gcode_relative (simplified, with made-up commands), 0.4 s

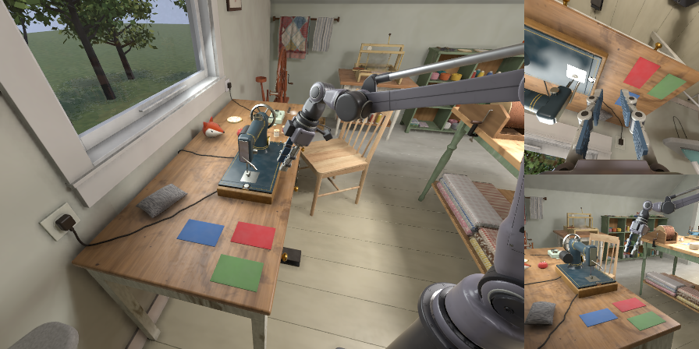R 537 65 238, 26 25 -93, -90 42 -13, 30. Camera 74 434 640, 67 -42 -61, -53 -85 0

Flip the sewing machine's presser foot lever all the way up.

G91 G1 X60.6 Y-6.5 Z-25.2 A10.3 B-2.4 C-12.1 S29.6
